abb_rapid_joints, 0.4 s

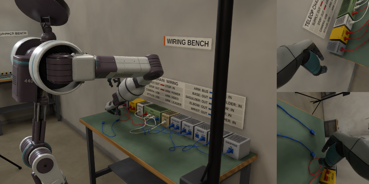R joints 96 7 -126 96 -7 -15 41, 579 283 67, 63 32 -71, -45 89 0, 14, tips 21 34 153, 23 83 155, 9 54 92. L joints 83 71 -85 84 80 -37 -26, 757 581 202, 21 32 -93, -83 56 0, 14, tips 21 -34 153, 23 -83 155, 9 -54 93. Torso joints 559. Base. Camera -370 -1276 739, 58 77 -27, 80 -60 -2
T_ROB_R: MoveAbsJ [95.6,7.2,-125.8,96.0,-6.9,-15.5,40.7], vmax, fine, tool0;
T_ROB_R: g_MoveTo 14.4;
T_ROB_R: Set_thumb [21.4,33.7,153.1];
T_ROB_R: Set_index [23.3,82.7,154.6];
T_ROB_R: Set_middle [8.9,54.3,92.3];
T_ROB_L: MoveAbsJ [83.0,71.0,-85.0,83.6,80.0,-37.3,-25.7], vmax, fine, tool0;
T_ROB_L: g_MoveTo 13.9;
T_ROB_L: Set_thumb [21.1,-34.1,153.1];
T_ROB_L: Set_index [22.9,-82.5,154.5];
T_ROB_L: Set_middle [8.8,-54.3,92.9];
Set_torso [558.5];
Set_base [0.0,0.0,0.0];

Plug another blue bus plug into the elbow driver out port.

T_ROB_R: MoveAbsJ [91.0,7.3,-124.5,93.1,-9.4,-15.0,39.3], vmax, fine, tool0;
T_ROB_R: g_MoveTo 14.7;
T_ROB_R: Set_thumb [21.3,33.8,153.1];
T_ROB_R: Set_index [22.6,83.3,154.7];
T_ROB_R: Set_middle [8.8,54.4,92.4];
T_ROB_L: g_MoveTo 14.1;
T_ROB_L: Set_thumb [21.2,-33.6,153.2];
T_ROB_L: Set_middle [8.8,-54.4,93.1];
Set_base [0.2,0.0,0.0];
